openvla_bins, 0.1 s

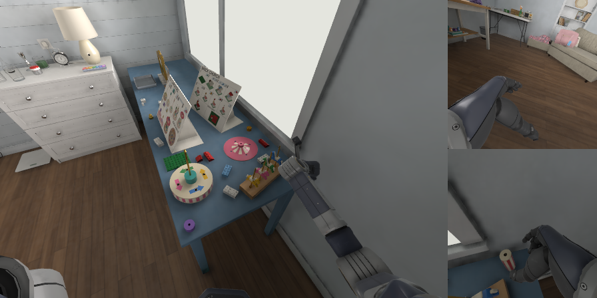R 348 75 778, 4 8 100, 100 5 -5, 47, tips 15 4 124, 15 89 126, 6 44 74, -10 40 66, -22 39 60. L -437 627 565, -65 17 75, 54 -60 60, 96, tips 15 12 123, 21 -106 124, 4 -106 125, -13 -107 122, -28 -104 102. Base. Head 3 45. Camera 1471, 0 -71 -71

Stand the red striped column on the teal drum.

128 128 129 128 128 128 126 128 128 128 128 128 128 128 128 128 128 128 128 128 128 128 128 128 128 128 128 128 255 128 128 128 128 128 128 128 128 128 128 128 128 128 128 128 128 128 128 128 128
